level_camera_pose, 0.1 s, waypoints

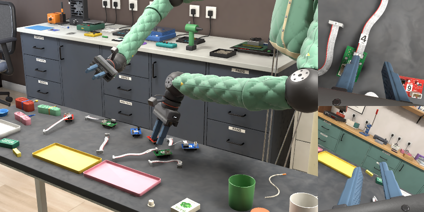R -276 509 1819, -41 -2 -91, -71 -62 33, 29. L -9 662 1511, -35 93 -11, -41 -5 91, 38. Camera 1521, 0 34 94, 100 0 0
R431627705459498409429438533029 L498666628465593489459495591038

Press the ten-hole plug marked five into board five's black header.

R431628705464498407468406514029 L483665638477597494432489573029
